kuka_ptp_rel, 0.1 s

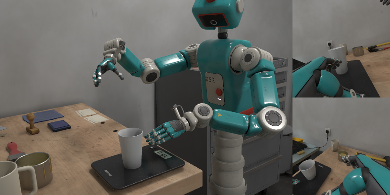R joints 78 18 -28 68 61 -74 43, 499 -46 1045, 0 73 -68, 100 0 0, 63, tips 10 -10 80, 14 71 82, 3 72 82, -8 73 79, -19 71 66. L joints 26 35 -33 109 -8 -42 92, 445 106 882, 60 -50 -62, -80 -44 -42, 63, tips 10 7 81, 14 -69 82, 3 -70 83, -8 -70 80, -18 -67 68. Torso joints 317. Camera 865 755 1205, -51 -82 -25, -84 54 -5

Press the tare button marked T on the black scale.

L: PTP_REL {A1 0.60, A2 0.42, A3 -1.55, A4 0.21, A5 -0.11, A6 0.25, A7 -1.91}
